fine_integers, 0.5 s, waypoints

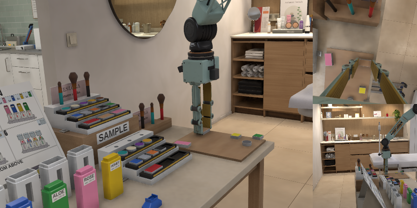R 747 -342 39, 0 -1 -100, 0 -100 1, 51. Camera 93 798 455, 58 -77 -25, -81 -59 -5
74728,-34248,3936,31284,74,26,5051

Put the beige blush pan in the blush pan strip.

72051,-20045,8032,31664,47,671,3977
